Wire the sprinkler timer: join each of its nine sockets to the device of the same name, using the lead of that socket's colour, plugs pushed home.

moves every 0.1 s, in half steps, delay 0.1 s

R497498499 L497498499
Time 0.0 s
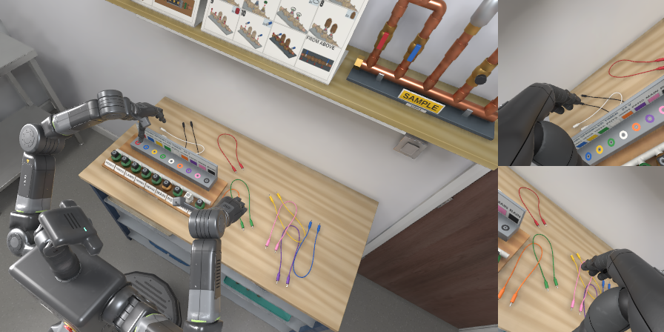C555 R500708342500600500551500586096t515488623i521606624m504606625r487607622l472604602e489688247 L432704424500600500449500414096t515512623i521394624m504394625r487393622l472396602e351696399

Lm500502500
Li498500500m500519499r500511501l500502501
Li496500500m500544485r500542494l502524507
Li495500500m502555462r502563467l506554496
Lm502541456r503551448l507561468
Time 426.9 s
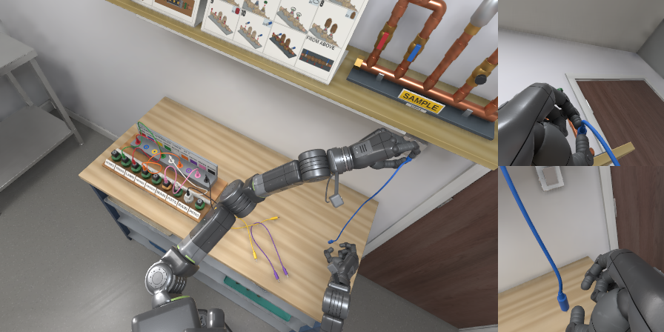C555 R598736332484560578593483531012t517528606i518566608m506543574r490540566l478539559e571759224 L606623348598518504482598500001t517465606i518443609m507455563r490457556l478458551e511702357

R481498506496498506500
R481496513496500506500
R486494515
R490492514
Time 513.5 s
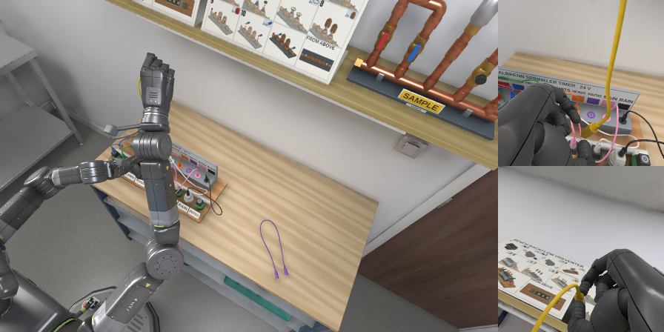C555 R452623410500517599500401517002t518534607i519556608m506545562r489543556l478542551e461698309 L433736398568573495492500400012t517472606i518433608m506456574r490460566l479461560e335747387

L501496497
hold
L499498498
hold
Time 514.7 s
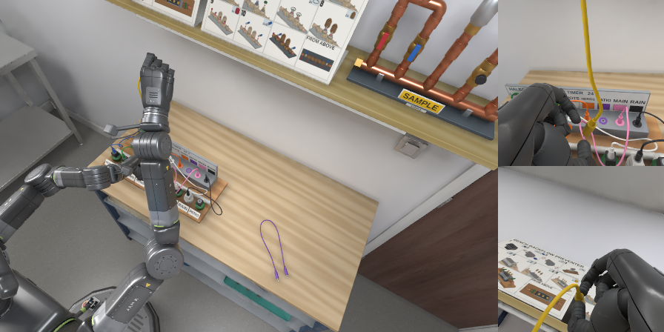C555 R452623410500517599500401517002t518534607i519556608m506545562r489543556l478542551e461698309 L433736399556582510493516402012t517472606i518433608m506456574r490460566l479461560e338741386

L497496497514496518500
L497496499508498512500
hold
L497498499
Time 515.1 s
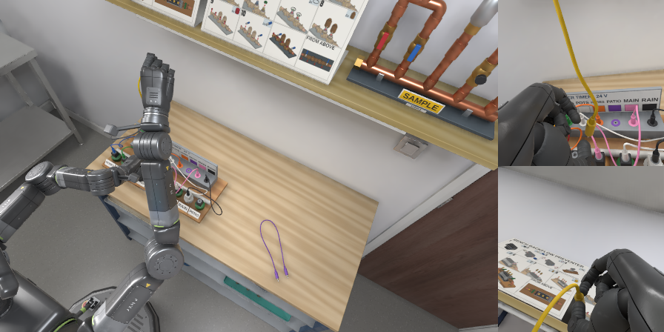C555 R452623410500517599500401517002t518534607i519556608m506545562r489543556l478542551e461698309 L432735399546587518493524403012t517472606i518433608m506456574r490460566l479461560e341736386

hold
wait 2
L499490498499500498500
L501486497499500496500
L508488497
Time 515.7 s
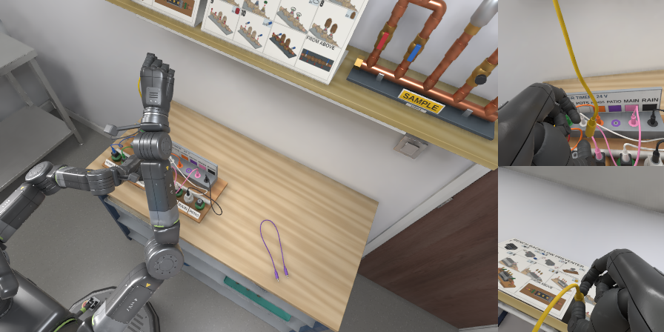C555 R452623410500517599500401517002t518534607i519556608m506545562r489543556l478542551e461698309 L432735399546587518493524403012t517472606i518433608m506456574r490460566l479461560e341736386

L515496499e509492497
L516500499
L514502498
hold
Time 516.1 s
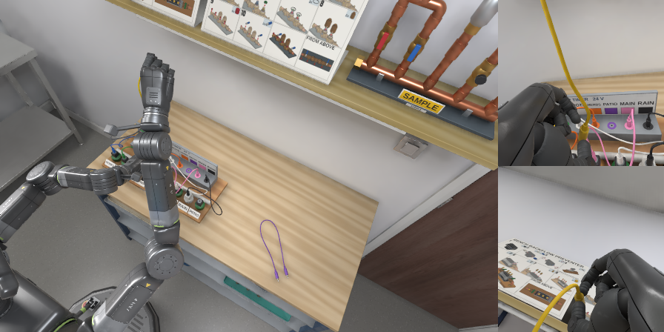C555 R452623410500517599500401517002t518534607i519556608m506545562r489543556l478542551e461698309 L436734399547587518493523403012t517472606i518433608m506456574r490460566l479461560e343735385

hold
hold
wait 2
L498496501501500502500t500495500i500505500
L498494501503500503500
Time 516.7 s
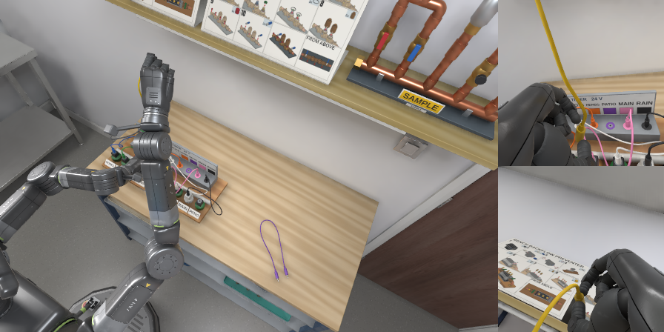C555 R452623410500517599500401517002t518534607i519556608m506545562r489543556l478542551e461698309 L436735399547587518493524403012t517472606i518433608m506456574r490460566l479461560e344735385

Li500505500
Li500505500
Li500505500
Lt500499500i500505500
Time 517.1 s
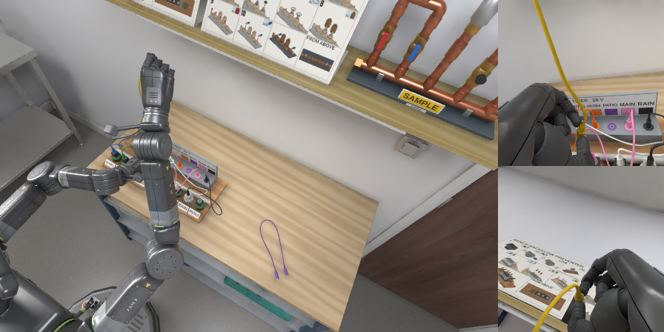C555 R452623410500517599500401517002t518534607i519556608m506545562r489543556l478542551e461698309 L436734399546587519493525403004t517467606i518440608m506456574r490460566l479461560e344734385

Lt501497500i501505500
Lt500499500i500501500
Lt501497498i501504497m500500499r500500499l500500499
Lt501493496i502507495m500500497r500500497l500500497
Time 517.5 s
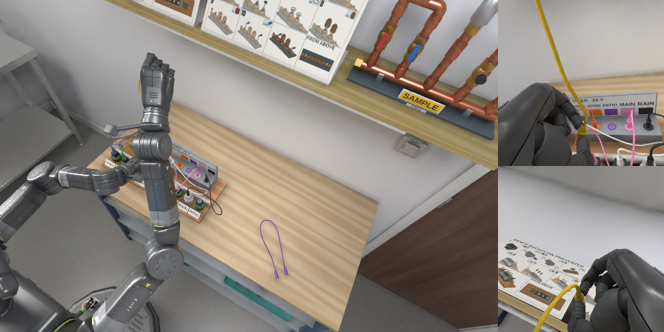C555 R452623410500517599500401517002t518534607i519556608m506545562r489543556l478542551e461698309 L436734399546587519493525403002t517467607i518443609m506456574r490460566l479461560e344734385

R499504498498500501500 L496498501499498498500t501490494i502510494
R502514499494498502500 L494500508499494498500m500500497r500500497l501500497
R507532502490494508500 L490504520499490496500t501488495i502512494m500500497r500500497l501499498
R512554504485492513500 L486508534497484497500t501488494m500500497l501499498
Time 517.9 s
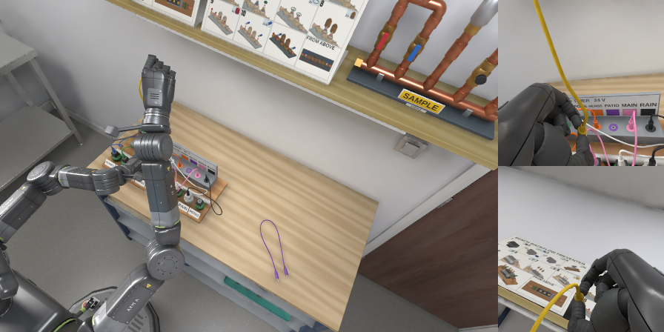C555 R452626411499520598501402520002t518534607i519556608m506545562r489543556l478542551e461699309 L436734400546587520496524403001t518466606i519443608m506456571r490460562l479461556e344734385

R517572507480490517500e530534488 L482510546496478495500m500500497r500500497l500500498
R522588510475488519500 L476510556496474493500m500500497l500500498
R524594509473488521500 L474512561495472491500i503512492m500500497r500499497l500500498
R521596508471488522500 L475512563495470491500t501487493m500500497l500499498
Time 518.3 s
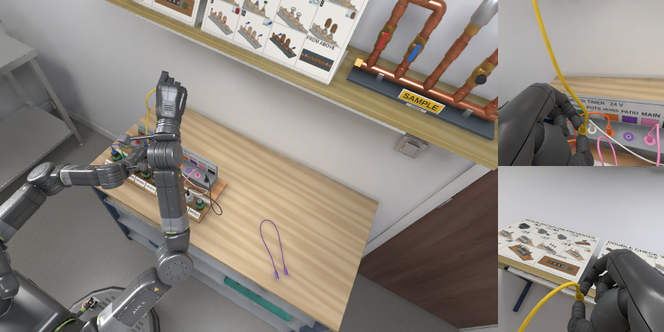C555 R456643413488533594512407534002t518534607i519556608m506545562r489543556l478542551e467705307 L432737411546585524512521403001t517466607i518444608m507456567r490460559l479460554e343736385

R521596508472488524500 L474514561497470491500m500500497l500499498e498502501
R522596510472490524500 L474514561497470491500m500499498r499499498e498500501
R522598510471492522500 L475512563497470491500
R522598510471494522500 L475514563497470491500
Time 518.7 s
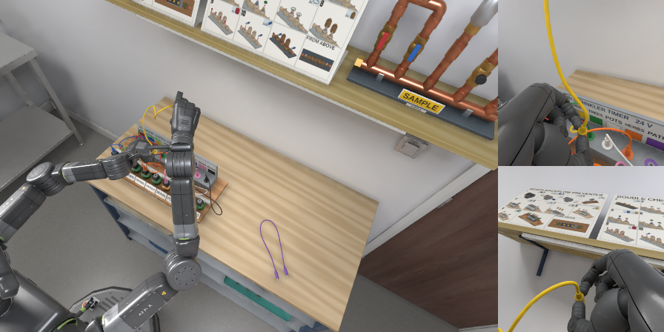C555 R461664414475547584524419553002t518534607i519556608m506545562r489543556l478542551e472715305 L427740425546583531534516407001t517466607i518444608m507456564r490459557l478459552e341737386

R520598508471494522500 L476512561497470491500m500499499r500498499l500499499
R511600507470496523500 L474514561499470490500
R504598505469498521500e508530493 L474512561499470490500
R495600504469498521500t502512494i502487491e508528493 L475514563499470492500
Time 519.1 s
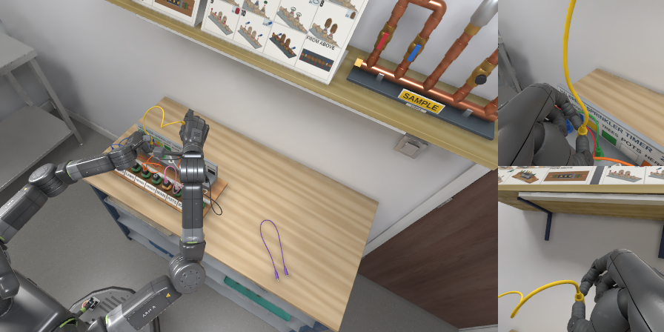C555 R464685416463559572534436569002t518534607i519556608m506545562r489543556l478542551e474723304 L422743438544581539554512416002t517466607i518444608m507455563r490457556l478458551e343738385

R488600502469498521500 L477516558499470492500
R485600501469500521500 L481522551501470491500
R484600501469502521500 L484530541501470489500
R484600501470504518500 L488542527501470489500
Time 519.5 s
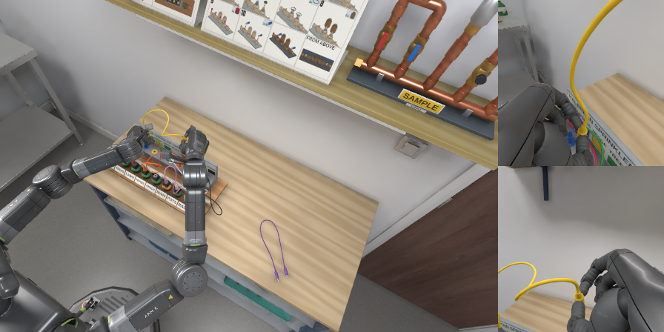C555 R462707416453566558542459581002t519534607i520556608m506545562r489543556l478542551e476729303 L418748450539579548571507430002t517466607i518444608m507454563r490457556l478458551e347738384

R484600501470504518500 L492552513501472491500
R484602501468506519500 L495558504502476493500
R484596501470506516500e495524504 L497556499500482494500e519518487
R485594501473506513500e494522502 L497554497501488496500
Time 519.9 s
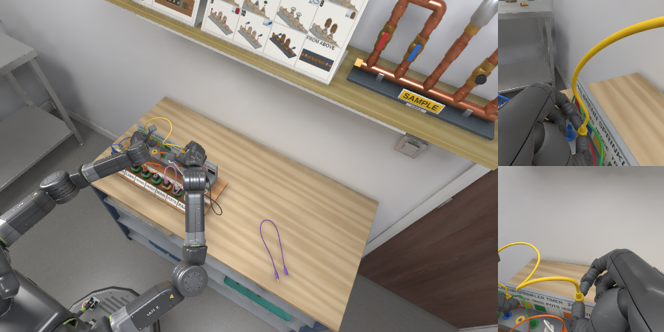C555 R459729416445570545549483586002t519534607i520556608m506545562r489543556l478542551e476736304 L417759454534576555583503444002t517466607i518444608m507454563r490457556l478458551e352742381

R487582500478506511500 L497546497499494498500
R489568499484504508500 L497536499500498500500
R493546498491502503500 L499526498
R496528499 L499518496
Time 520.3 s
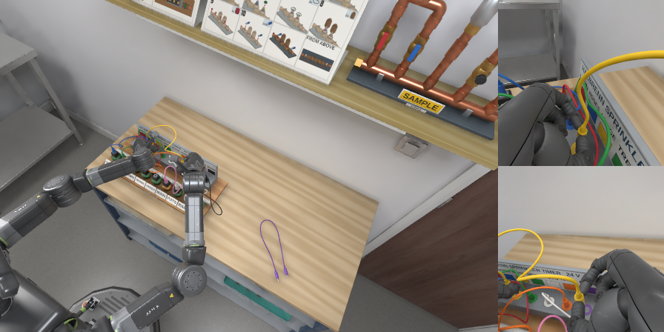C555 R457745416441572537553499585002t519534607i520556608m506545562r489543556l478542551e475741304 L417768454533576556585502448002t517466607i519444608m507454563r490457556l478458551e353746379

R497512499 L497510497
R497504497500500500500
hold
hold
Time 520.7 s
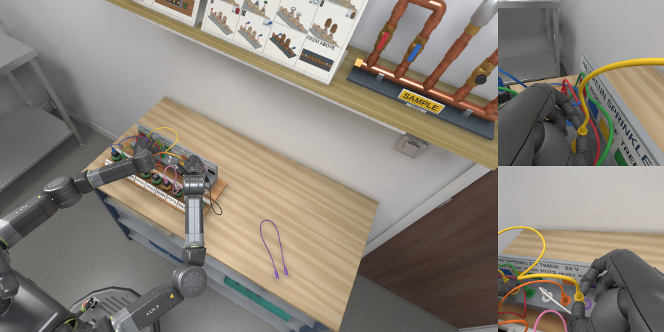C555 R457748416441572537553500585002t519534607i520556608m506545562r489543556l478542551e475743304 L417770454533576556585502448002t517466607i519444608m507454563r490457556l478458551e353747379

hold
hold
hold
R496496501
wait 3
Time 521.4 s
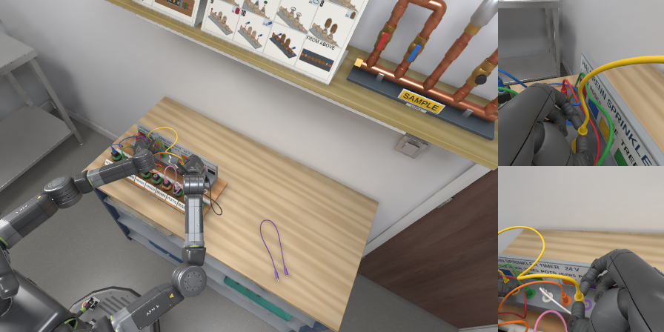C555 R457748416441572537553500585002t519534607i520556608m506545562r489543556l478542551e475743304 L417770454533576556585502448002t517466607i519444608m507454563r490457556l478458551e353747379

L496502501503500497500
L496506501
L496508501504500499500
L497508499504500499500
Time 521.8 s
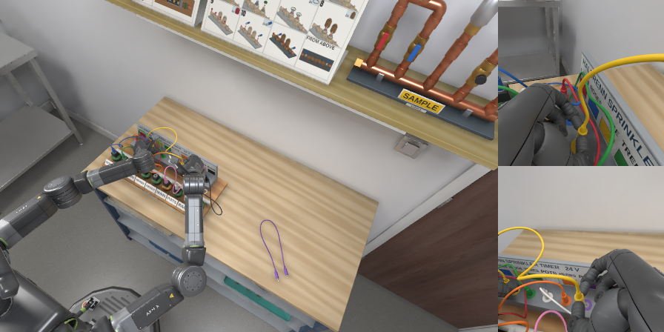C555 R456748416441572537553500585002t519534607i520556608m506545562r489543556l478542551e475743304 L417771454533575557585501448002t517466607i519444608m507454563r490457556l478458551e353748379

L497508499
L497506499
L497506499
L497506499
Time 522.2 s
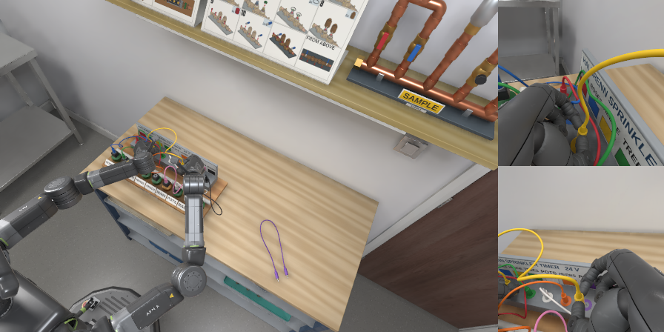C555 R457748416441572537553500585002t519534607i520556608m506545562r489543556l478542551e475743304 L417772454533575558585502448002t517466607i519444608m507454563r490457556l478458551e353749379

L497506499
hold
hold
L496514499
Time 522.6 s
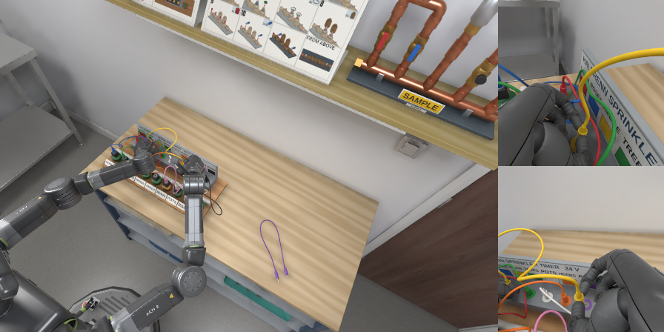C555 R457748416441572537553500585002t519534607i520556608m506545562r489543556l478542551e475743304 L417773454533575558585502448002t517466606i519444608m507454563r490457556l478458551e353749379

L496520499502500499500
L496518499
hold
Lt501492497i501507497
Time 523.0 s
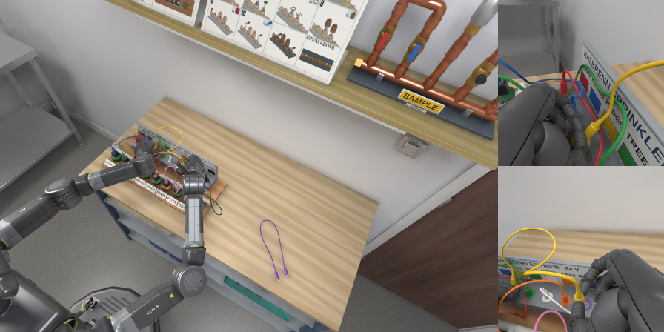C555 R456748416441572536553500585002t519534607i520556608m506545562r489543556l478542551e475743304 L417776454533575558585502448000t518460604i520449605m507455563r490457556l478458551e352751379

hold
Lt500500503i499501503m500502512r500503511l501503509
Lt500498502i499502502
Lt500497501i499503500
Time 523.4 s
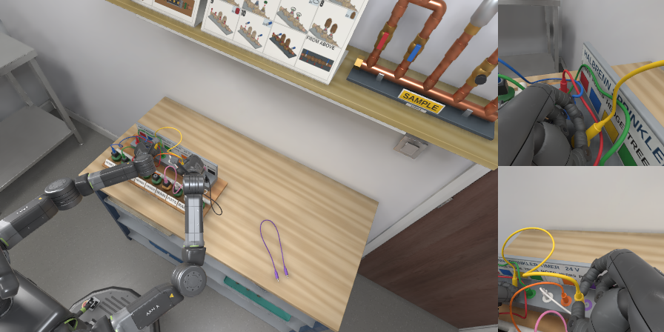C555 R456748416441572537553500585002t519534607i520556608m506545562r489543556l478542551e475743304 L417776454533574558585502448000t517461606i520449607m507457569r490459561l479460555e352751379

Lt500495500
Lt500495499
Lt501495499
Lt501494499
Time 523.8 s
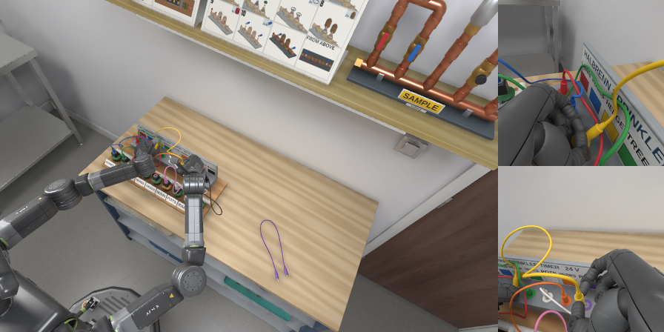C555 R456748416441572537553500585002t519534607i520556608m506545562r489543556l478542551e475743304 L417776454534574558585502448000t517459607i519449608m507457574r490460566l479461559e352751379

hold
Li501504498
Lt501496497i501504497r500500499
Lt502491494i502508494m500500497r500500497l500500498
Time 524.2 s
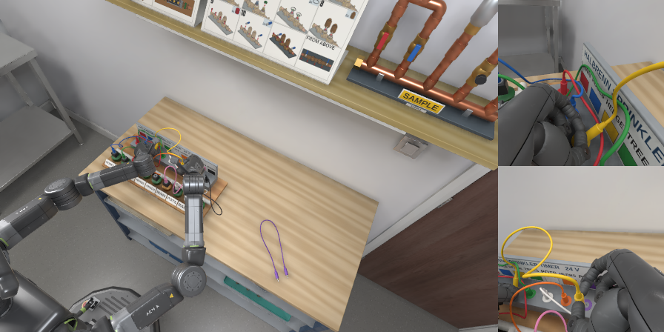C555 R456748416441572537553500585002t519534607i520556608m506545562r489543556l478542551e475743304 L417776454534574558585502448000t517458608i519448609m507457574r490460566l479461559e352751379

Lt503487491i503512491
Lt503486491i503513491m500500497r500500497l501500497
Lm500500497r500500497l501499497
Lm500500497r500500497
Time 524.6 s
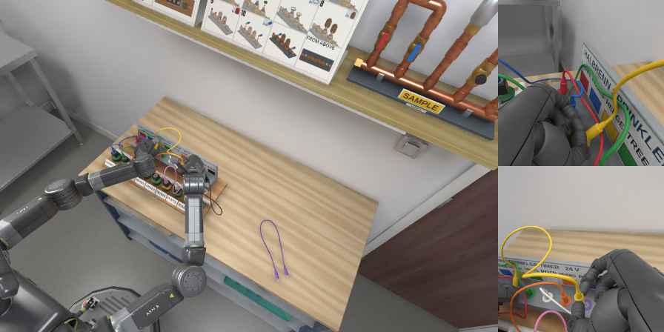C555 R456748416441572537553500585002t519534607i520556608m506545562r489543556l478542551e475743304 L417776454533574558585502448000t517458607i519449608m507456571r490460563l479461557e352751379

Lm500500497r500500497l500500498
Lm500500497r500500497l500500498
Lm500500497l500500498
Lm500500497r500499497l500499498
Lm500500497l500499498
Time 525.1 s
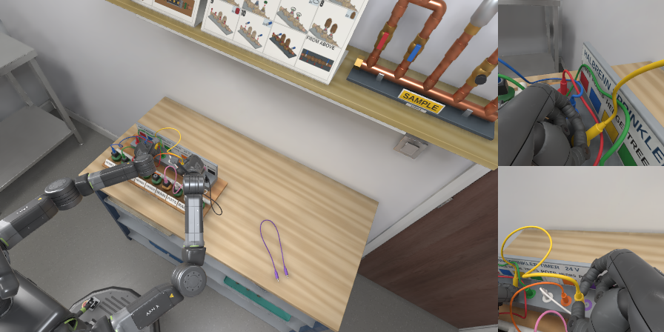C555 R456748416441572537553500585002t519534607i520556608m506545562r489543556l478542551e475743304 L417776454533574558585502448000t517458607i519449608m507456567r490460559l479460553e352751379

Lm500500497
Lm500499498r500499499l500499499
Ll500499499
Lr499499499
Lr499499499
Lr500499499
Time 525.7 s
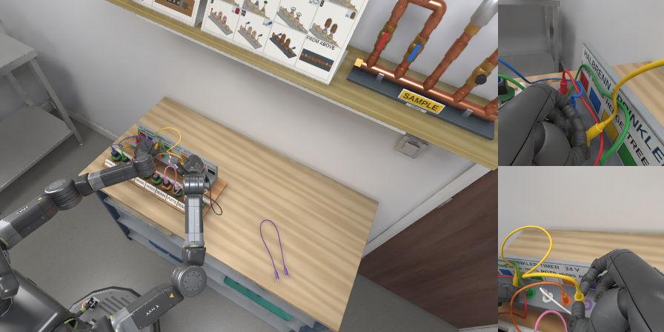C555 R456748416441572537553500585002t519534607i520556608m506545562r489543556l478542551e475743304 L417776454533574558585502448000t517458607i519449608m507455563r490458556l478458551e352751379

hold
Lr500499500
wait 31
R495488497504498499500
R492478496509498495500 Lt502490493i502509493m500500501r500500501l500500501
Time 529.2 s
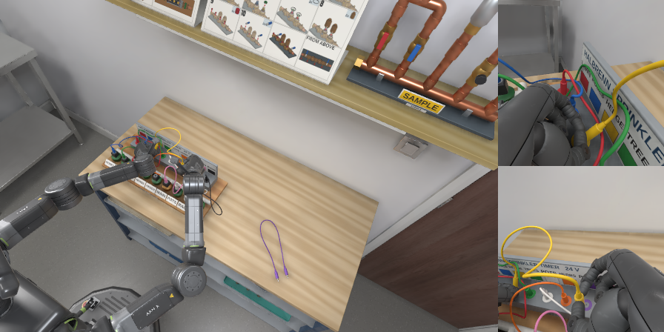C555 R456748416441572537553500585002t519534607i520556608m506545562r489543556l478542551e475743304 L417776454533574558585502448000t517458607i519449608m507455563r490457556l478458551e352751379

R487462494514496491500 L494496496t501501497i500498497m500502504r500502504l500500503
R483448493522494489500 L493494492t501512500i499487499m499503508r500503508l500501505
R479432492527492487500 L489490487t500515501i498485501m499501508r500502505l501503507
R476424491530492484500 L487484479l501502505
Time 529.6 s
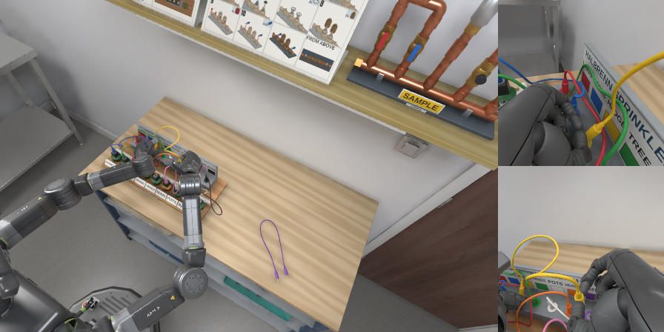C555 R454740416445571543549486586002t519534607i520556608m506545562r489543556l478542551e476743302 L416775453533574558585502448000t518464606i519441606m506458569r490460562l478459555e351751379

R473420490532492481500 L480472473t500506500m500498504r500500502
R473420488533494479500 L478458465l500500502
R472416486533496479500e506486494 L472434459r500500502
R468412481533496479500e503484497 L469410456m500500501r500500502
